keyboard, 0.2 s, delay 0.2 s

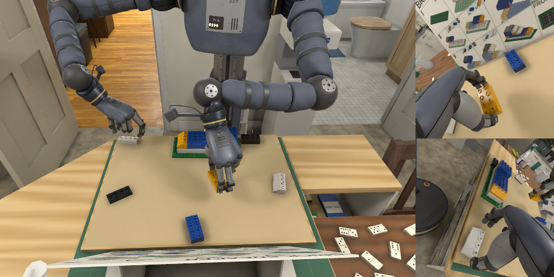R -255 558 690, 0 100 1, 99 1 -12, 71, tips 15 4 124, 24 90 125, 6 90 125, -10 40 66, -21 39 60. L 36 536 474, 2 100 1, -37 0 93, 57, tips 15 -12 125, 24 -84 125, 6 -84 125, -9 -40 58, -21 -40 53. Base. Camera 618, 1 65 76, 100 -2 0

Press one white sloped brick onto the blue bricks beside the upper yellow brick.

L> a8 r11 w50 i1 e6 l1 x15 little 0 0 -1
